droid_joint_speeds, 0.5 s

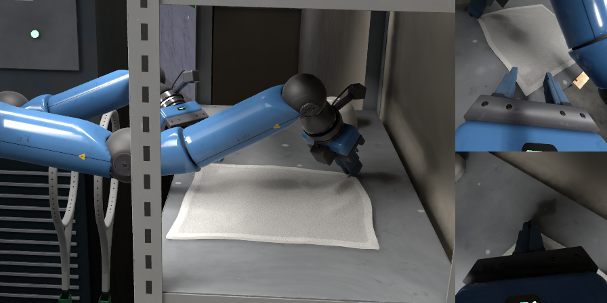R joints 47 73 46 30 -88 139, 680 -686 1393, 68 2 -74, 3 -100 0, 4. L joints -51 70 45 36 -67 141, 494 -485 1398, 0 -86 -52, -100 0 0, 55. Torso joints 843. Camera -360 -1473 1885, 64 69 -34, 74 -67 2

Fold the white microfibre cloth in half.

[0.00, 0.01, -0.01, 0.00, 0.01, 0.00, 0.96, 0.01, 0.02, -0.10, 0.02, 0.03, -0.06, 0.62, 0.000]
